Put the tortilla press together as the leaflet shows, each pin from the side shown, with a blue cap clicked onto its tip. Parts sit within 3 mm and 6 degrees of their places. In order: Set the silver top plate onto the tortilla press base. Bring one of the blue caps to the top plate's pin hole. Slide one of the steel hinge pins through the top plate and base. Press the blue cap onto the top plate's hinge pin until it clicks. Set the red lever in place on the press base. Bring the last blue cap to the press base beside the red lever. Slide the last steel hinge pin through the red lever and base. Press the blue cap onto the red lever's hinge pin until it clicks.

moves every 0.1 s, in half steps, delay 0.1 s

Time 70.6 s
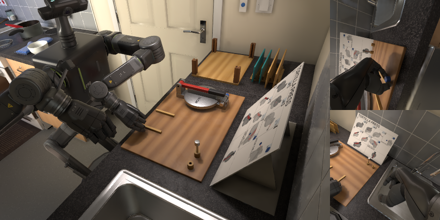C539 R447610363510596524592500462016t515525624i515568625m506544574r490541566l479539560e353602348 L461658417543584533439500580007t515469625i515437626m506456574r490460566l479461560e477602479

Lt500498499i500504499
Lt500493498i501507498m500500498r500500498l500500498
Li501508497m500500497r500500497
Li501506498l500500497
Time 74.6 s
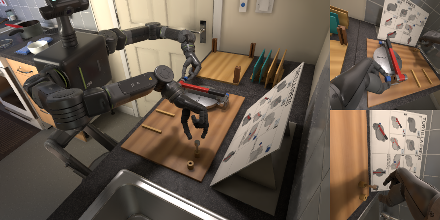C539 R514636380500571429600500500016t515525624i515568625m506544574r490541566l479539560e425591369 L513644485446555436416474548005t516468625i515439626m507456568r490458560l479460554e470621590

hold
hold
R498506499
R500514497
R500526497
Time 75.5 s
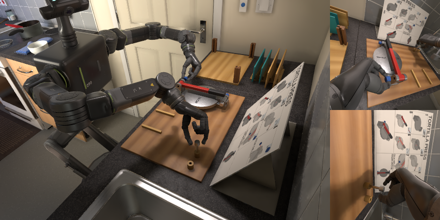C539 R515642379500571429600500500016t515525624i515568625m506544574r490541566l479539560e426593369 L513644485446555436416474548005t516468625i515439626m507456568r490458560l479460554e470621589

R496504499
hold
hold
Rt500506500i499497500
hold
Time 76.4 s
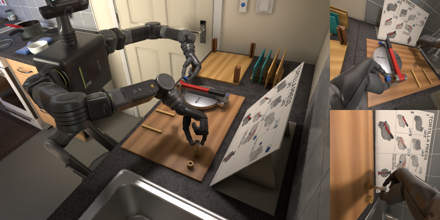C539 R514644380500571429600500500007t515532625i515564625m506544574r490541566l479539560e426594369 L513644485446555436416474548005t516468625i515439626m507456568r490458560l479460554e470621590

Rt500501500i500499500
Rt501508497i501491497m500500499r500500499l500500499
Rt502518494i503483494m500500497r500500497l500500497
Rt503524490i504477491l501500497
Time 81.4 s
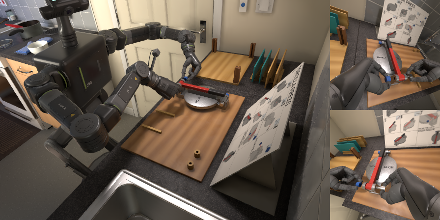C539 R498644461523569569581526448004t515535624i516562625m506545563r490542556l478542551e431618373 L513644485446555436416474548005t515468624i516439626m507456568r490458560l478460555e470621589

R506498512
R502498507
hold
hold
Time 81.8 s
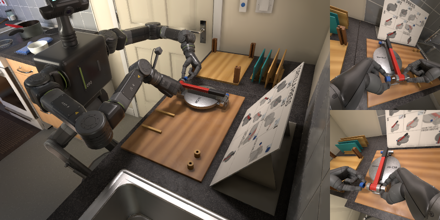C539 R500644465523569569581526448004t515535624i516562625m506545563r490542556l478542551e434618375 L513644485446555436416474548005t515468624i516439626m507456568r490458560l478460555e470621589

hold
L495498496500498500500
L494498495497496500500
L492498494496494502500
L490498490496494502500
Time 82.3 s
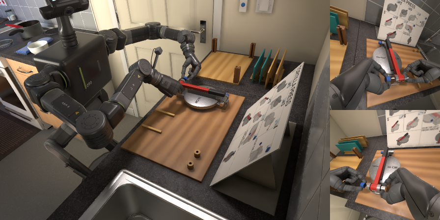C539 R500644465523569569581526448004t515535624i516562625m506545563r490542556l478542551e434619375 L512644484447555435416474547005t515468624i516439626m507456568r490458560l478460555e470621590

L490498487
L490496487500498500500
L492496488
L493496492
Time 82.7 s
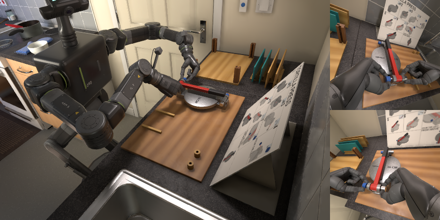C539 R500644465523569569581526448004t515535624i516562625m506545563r490542556l478542551e434619375 L511644482448553433415474545005t515468624i516439626m507456568r490458560l478460555e469621590

L495498496
hold
Rt503521492i504477490r499501499
Lt501495499i500506498
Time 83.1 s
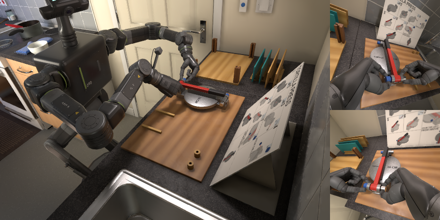C539 R500644465523569569581526447004t515535624i516562625m506545563r490542556l478542551e434619375 L510644481448553433415474545005t515468624i516439626m507456568r490458560l478460555e470621590

hold
Rt501511496i502488496 Lt501497499i500503499
R497498500t500501500i500501500r501499500 L497496498t500499500i501500500
Rt500499500 L495496496t499501500i500499500
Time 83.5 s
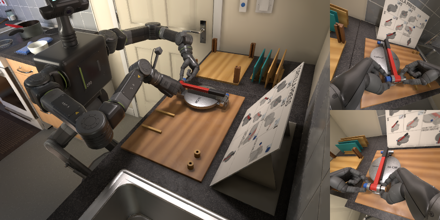C539 R500644465523569569581526448004t515535624i516561625m506545563r489543556l478542551e434619375 L510644481448553433415474545005t516468625i515439626m507456568r490458560l478460555e470621590

Rt500499500i500502500 Lt499502500i500498500
R498498499t500498500i500501500 L497498498t500502500i500498500
Rt500498500i500502500 Lt501503500i500497500
Rt501493500i500505500m500499504r500499502l500499503 Lt500505500i499494500m500500502r500500502l500500501
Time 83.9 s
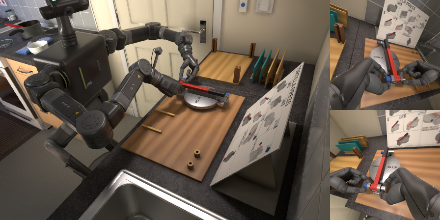C539 R501644465523569569581526447008t515532624i516564625m506545563r490542556l478542551e434619376 L510644481448553433415474545008t515470625i516437626m507456568r490458560l478460555e470621589

Rt500494500m500499506r500499506 Lm500501504l500500502
R495496496498498503500i499502500r500499505l501498506 L499498502505502497500
R495496491493496509500m500500506l500499504 L502496504512504492500m500501504r500500502
R491492485486492517500t500499500m500500502r499501504l500500503 L502494507518506484500m500500502r500500502l501500502
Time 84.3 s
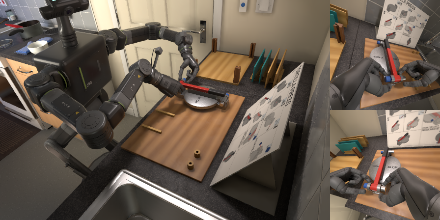C539 R500644465522569569581526448015t515526624i515569625m506544568r491541561l478541554e434618376 L510644481449554434415475545015t515474625i515432626m507456571r490458562l478460557e470621589

R488490483480486525500m500500502l500500502e511452509 L502494507526508477500m500500502r500500502e513480490
R483486489476484527500m500500502 L498490509532510472500
R479482501475482529500r500500502 L491486508534512470500r500501501l500501501
R480482509478484528500m500500502l501500501 L484484508534512470500r500501501
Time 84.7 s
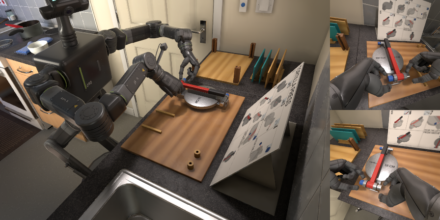C539 R499643462508578562581532450016t515526624i515568625m507544570r490541564l478540558e436610377 L511644483453569445414478546016t515475625i515431626m507457573r490458564l478460558e472618587

R484484510483488522500m500500502r500499501 L479482507534512470500
R487490507489492514500r500499501 L479482507530510472500r500501501
Rl500499501 L482486504525508479500
R496496499 L487490500516506487500
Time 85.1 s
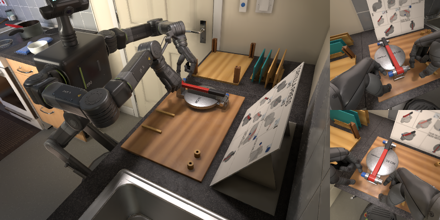C539 R494640464487586549579539453016t515526624i515568625m507543573r490541566l479540559e441603384 L509642486468590469414486549016t515475625i515431626m507457574r490459566l478461559e475614585

hold
hold
L497498500500500500500
L497498500
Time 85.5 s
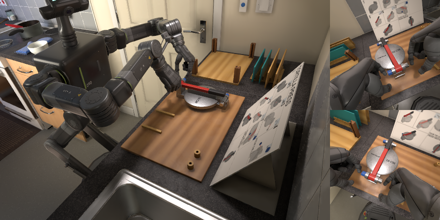C539 R494640464486586549579539453016t515526624i515568625m507543573r490540566l478539560e441603384 L508641487473593476415488550016t515475625i515431626m507457574r490460566l478461559e477613583

hold
hold
R500498500497500500500 L495498496
R503498502 L494498495
R503498505 L494498495
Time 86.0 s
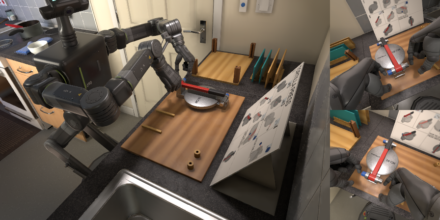C539 R494640464486587548579539453016t515526624i515568625m507543573r490540566l478539560e441603385 L507641486473593476414488550016t515475625i515431626m507457574r490460566l478461559e476613583

R504498508 L492498494
R504498511 L490498487
R504496514 L488498483
R506496515 L486498482
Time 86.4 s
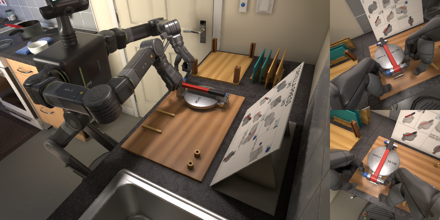C539 R495640465485587547579539452015t515526624i515568625m507543573r490540566l478539560e442603387 L507641486473593477414488550016t515475625i514431626m507457574r490460566l478461559e477613583

R509496520i501500500m499500501 L483498479i501501500
R510496523 L481498475
R510496526 L480500471
R510496526 Li501503499
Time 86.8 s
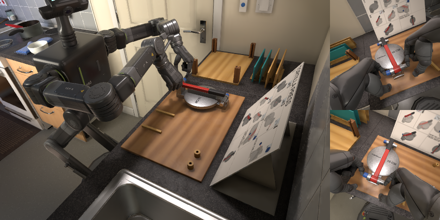C539 R496640466485588545578539450015t515526624i514568625m506543574r490540566l478539560e443602389 L507641485475594478413488547016t515475625i514430626m507457574r490460566l478461559e478613582

Ri501500501 L481500472i502503499
R506496518 L486500479
R503496510 L492500488i502504500
R498498503 L497500495i502505500
